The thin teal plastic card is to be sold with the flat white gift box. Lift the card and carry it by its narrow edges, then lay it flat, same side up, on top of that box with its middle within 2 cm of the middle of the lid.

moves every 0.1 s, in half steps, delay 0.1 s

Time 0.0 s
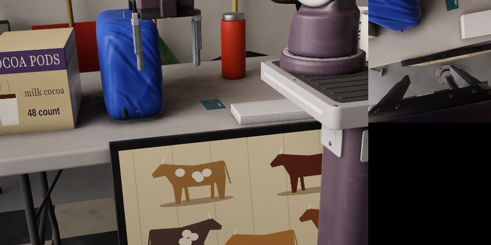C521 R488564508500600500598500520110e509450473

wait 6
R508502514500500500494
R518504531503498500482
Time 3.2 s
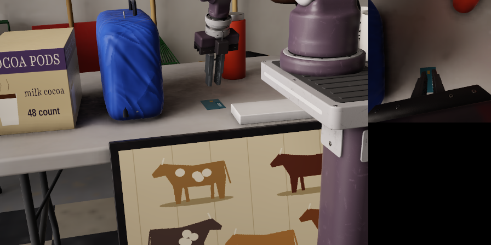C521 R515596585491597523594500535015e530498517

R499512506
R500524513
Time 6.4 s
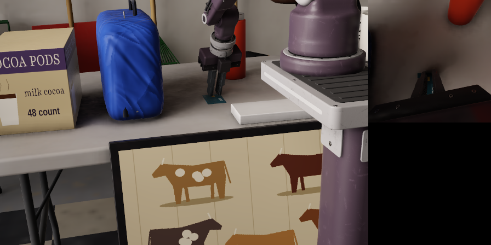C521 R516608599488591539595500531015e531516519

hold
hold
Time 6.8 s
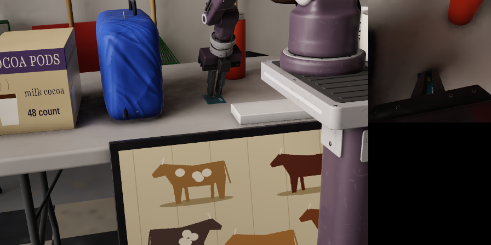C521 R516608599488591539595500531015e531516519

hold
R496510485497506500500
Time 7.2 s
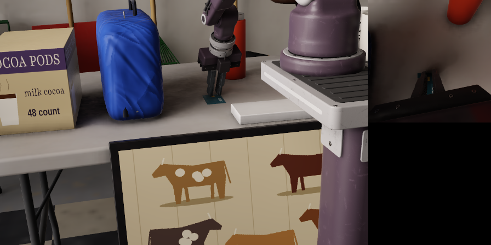C521 R516608598488591539596500528015e531515519

R484510428497514500500
R481512410494510499500
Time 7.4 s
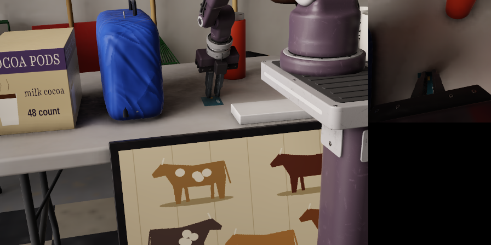C521 R514608593490591540597500523015e527510518

R479510398492506499500
R476510391490502497500
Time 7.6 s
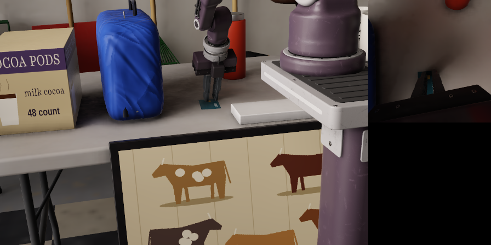C521 R512608585492591540598500521015e521503516

R475512389490500497500
R473512390492500499500
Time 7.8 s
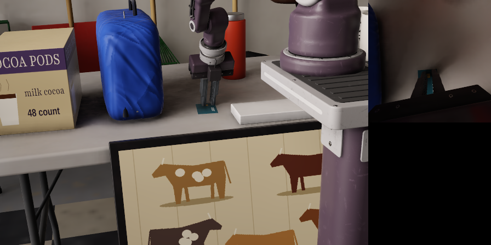C521 R510608574492592538598500520015e516498512

R471512390489500498500
R465512392
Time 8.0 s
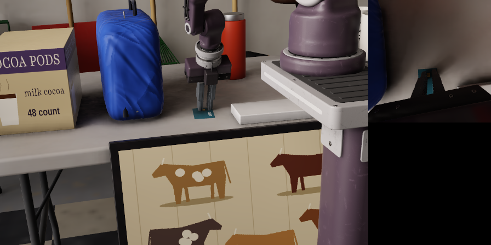C521 R507608564492593536598500520015e511494509

R454510397490500497500
R441510410490500497500
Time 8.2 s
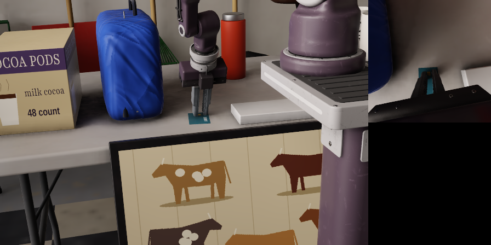C521 R503608554493594535598500520015e505491505

R426510418
R413510433492500499500
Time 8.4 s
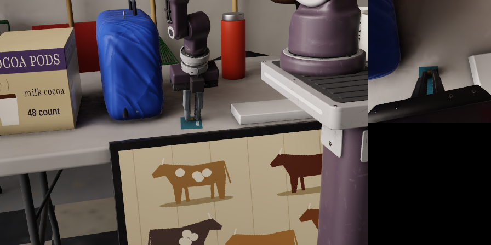C521 R497608546494595532598500520015e499489499

R406510447492500499500
R397510459492500499500
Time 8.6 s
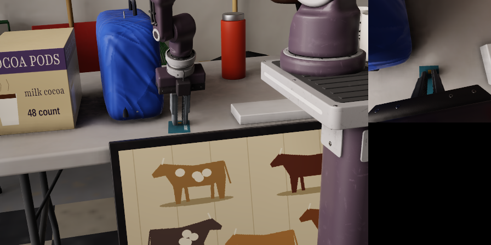C521 R489608540494595530598500520015e492489493

R393510467493500500500
R393510473493500500500
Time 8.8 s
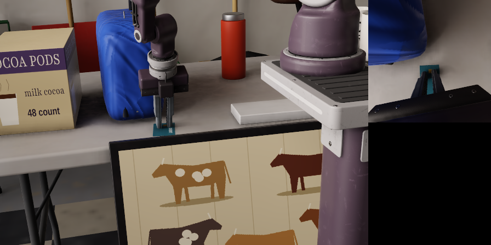C521 R479608537495596528598499520014e487491487

R394510474494500499500
R395510473494500499500
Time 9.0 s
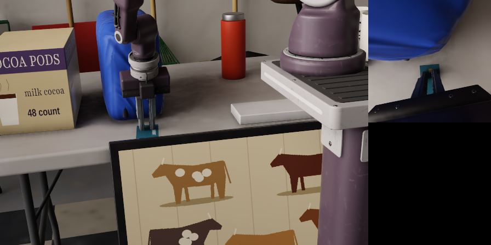C521 R468608534495597526598499520015e482493482

R393510473
R394510474
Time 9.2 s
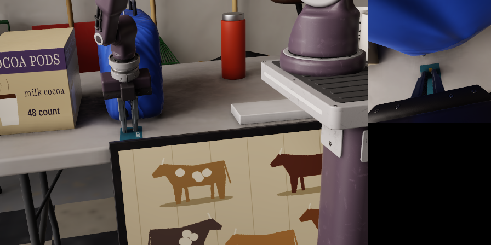C521 R458608532496597525598499520014e478497478

R394510471
R399510468
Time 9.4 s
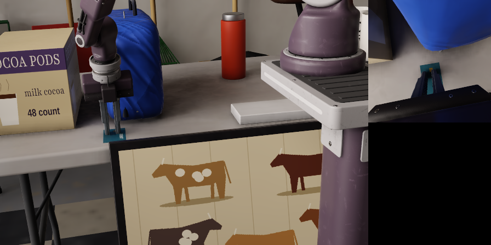C521 R448608530496597524598499520014e475502474

R404510461
R425510456
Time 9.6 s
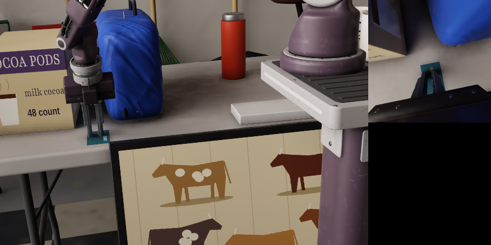C521 R438608526496597524598499520014e473507471

R445510453
R469510458
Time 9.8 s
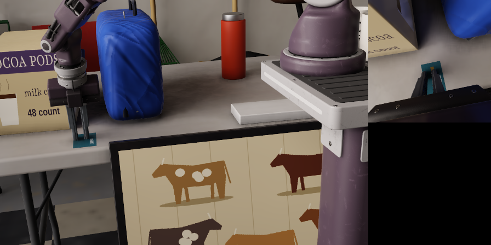C521 R431608522496597524598499520014e472512469

R487510465
R499510478e497490492
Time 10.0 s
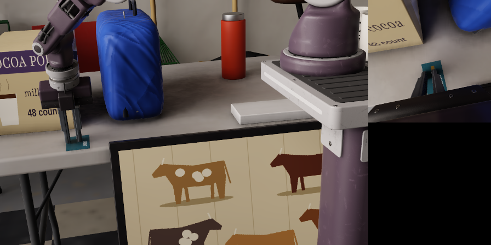C521 R428608519495597524598500520015e471513466

R502510489
hold
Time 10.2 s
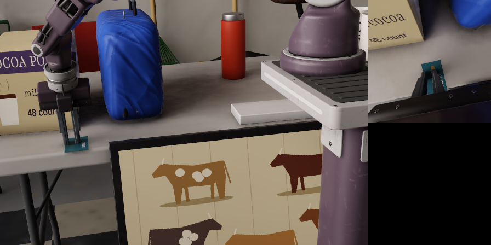C521 R428608517495597525598500520015e470512464

hold
hold
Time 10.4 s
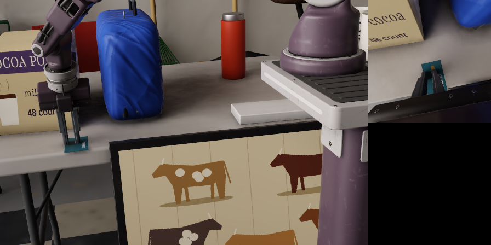C521 R428609517495597525598500520015e471511465

hold
hold
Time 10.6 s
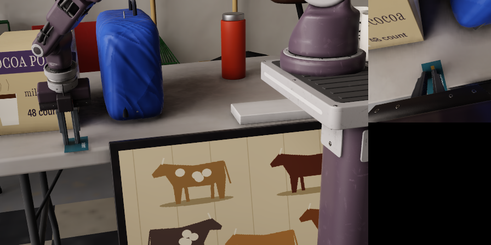C521 R428609517495597525598500520015e471511465

hold
hold
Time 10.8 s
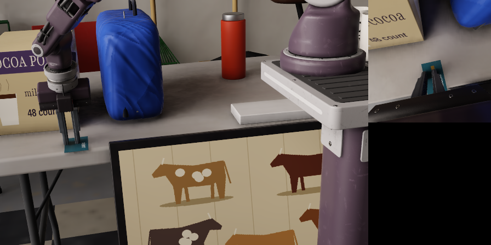C521 R428609517495597525598500520015e471511465

hold
R503510488
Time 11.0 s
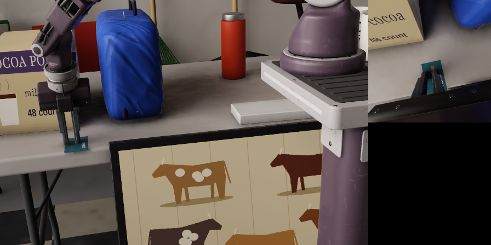C521 R428609517495597524598500520015e471511465

R505510476
R507510472
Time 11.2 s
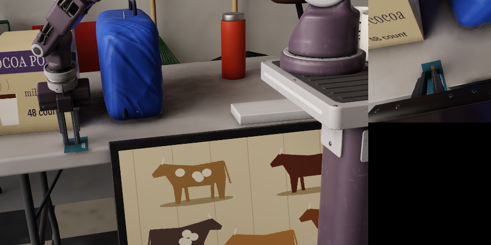C521 R428608516495597525598500520015e470511464

R508508474497500500540e498484491
R507498482497500500540e502478499
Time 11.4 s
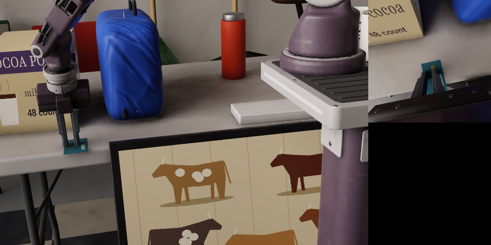C521 R428608514495597524598500520015e470509463

R504486489499500498540e504474502
R504480489500500500540
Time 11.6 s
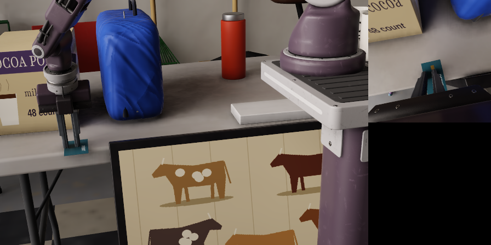C521 R429608512495597524598500520015e470507462

R509480481500502500540
R514486475500502500536e500466487
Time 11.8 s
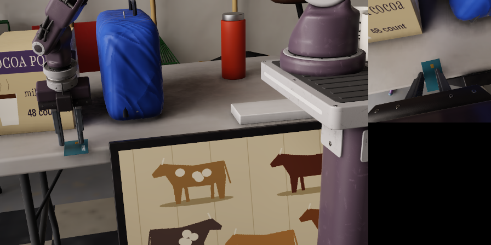C521 R429606511495597524598500520043e470505462

R516492471e502468489
R515498476e502476493
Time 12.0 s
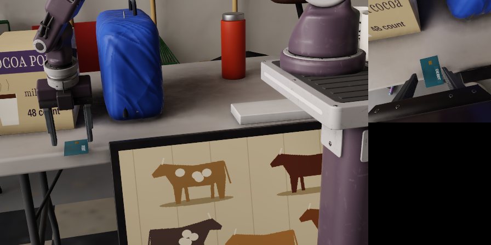C521 R431605508495597524598500520068e470501460

R510502483e502484496
R508502491
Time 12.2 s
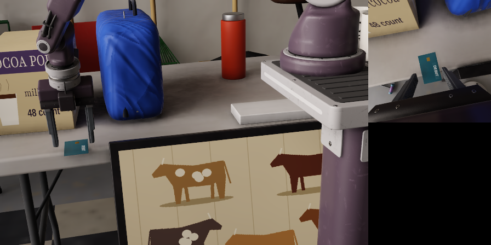C521 R432605506495597524598500520068e470498459

hold
R500500500
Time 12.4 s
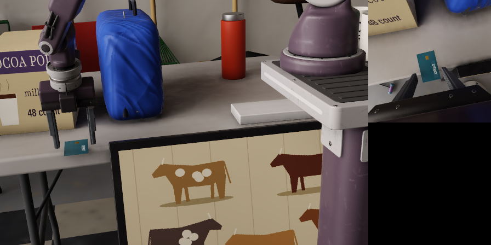C521 R433605505495597524598500520068e471497459

hold
hold
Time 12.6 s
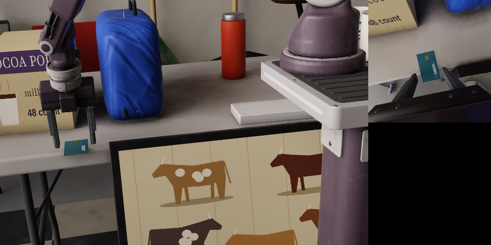C521 R433605505495597524598500520068e471497459

hold
hold
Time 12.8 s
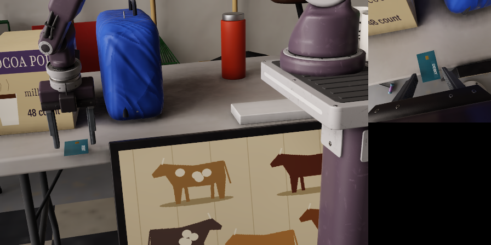C521 R433605505495597524598500520068e471497459

R500510500500498500500
R501518502
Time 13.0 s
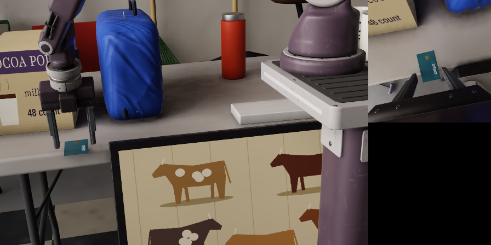C521 R433605505495597524598500520068e471497459

R501524502
R500520500e501514512
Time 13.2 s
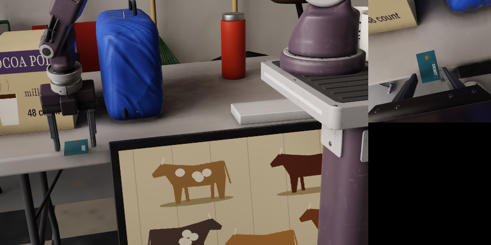C521 R433607505495597524598500521068e470499460

R498512501
hold
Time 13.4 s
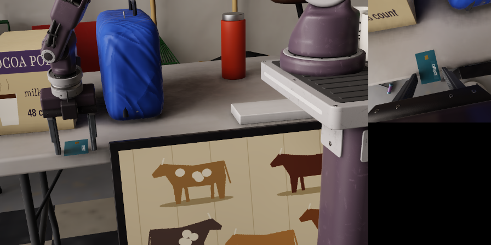C521 R433609505495597524598500520068e470500460

R500502500
R502502499500500500484
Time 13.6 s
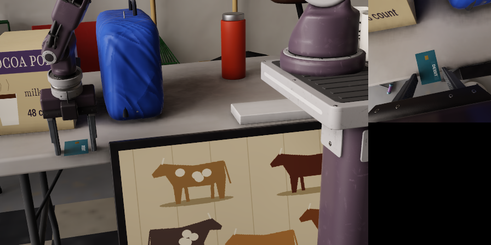C521 R433609505495597524598500521068e471501461

hold
R500500500
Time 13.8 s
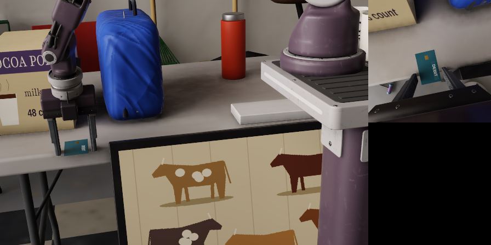C521 R433609505495597524598500521064e470501461

hold
hold
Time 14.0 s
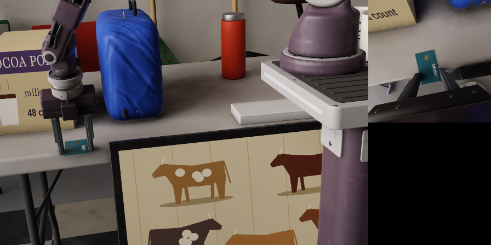C521 R433609505495597524598500520054e470500461

R498490501500500500497
R499476506
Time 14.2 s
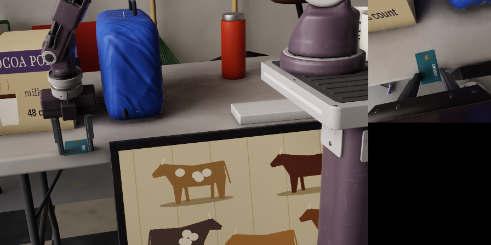C521 R433609505495597524598500520054e470501461

R498464514e513472520
R495460524e517472532
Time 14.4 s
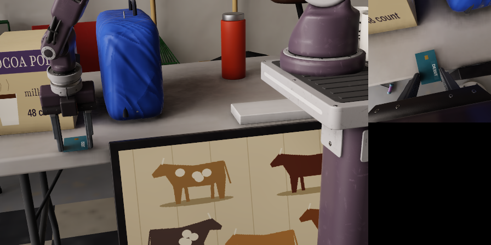C521 R433606506495597524598500521054e471499461

R494464529e516480535
R495474526
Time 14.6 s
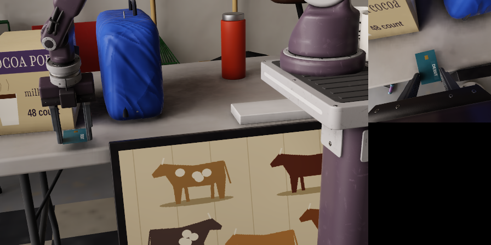C521 R432602509495597524598500520054e472496464

R498488517
hold
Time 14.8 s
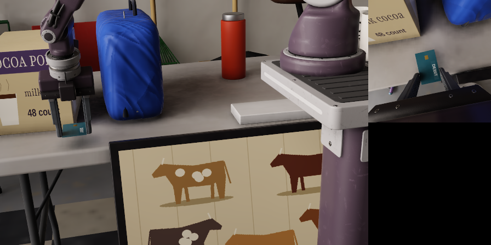C521 R432600511495597524598500520054e474495467

hold
R500500500
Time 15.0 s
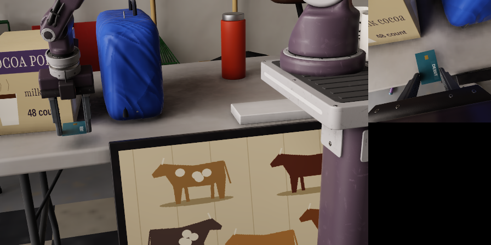C521 R432600511495597524598500521054e474495468

hold
hold
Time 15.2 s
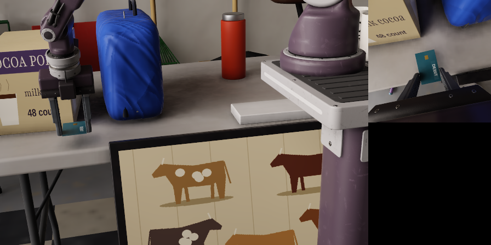C521 R432600511495597524598500520054e474495468

hold
hold
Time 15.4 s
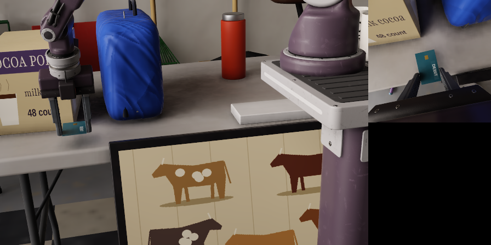C521 R432600511495597524598500520054e474495468

hold
hold
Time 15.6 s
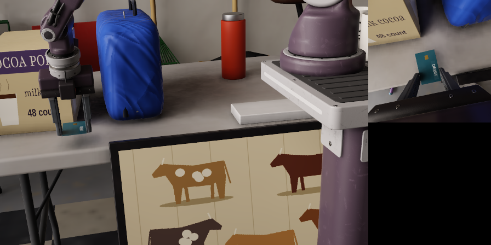C521 R432600511495597524598500520054e474495468

hold
R513498508
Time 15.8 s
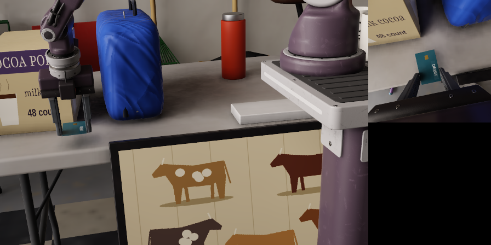C521 R432600511495597524598500520054e474495468

R530496517
R557494530
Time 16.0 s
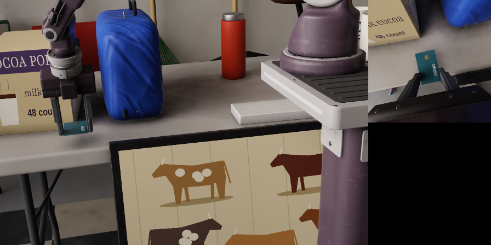C521 R433600512495597524598500521054e474494468

R576494536
R594494540499502498500
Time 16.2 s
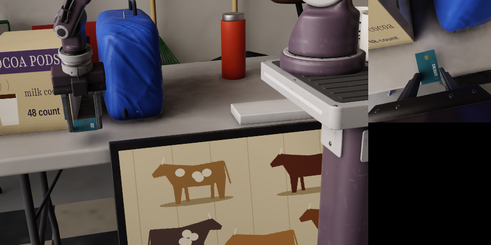C521 R439599515495597524598500521054e476491470

R603494538
R608494535499502498500
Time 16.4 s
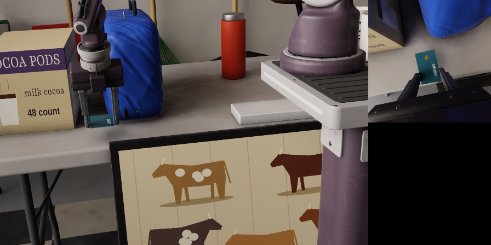C521 R449599519495597524598500520054e479487472

R611496532499502498500
R610496528499504498500
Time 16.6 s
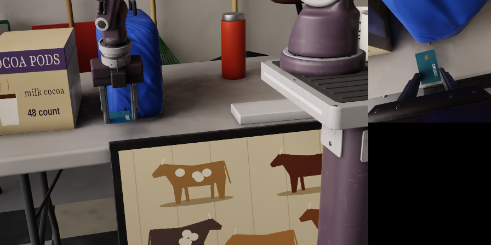C521 R460598523495597523598500520054e482483475

R611496525
R612496524499504498500
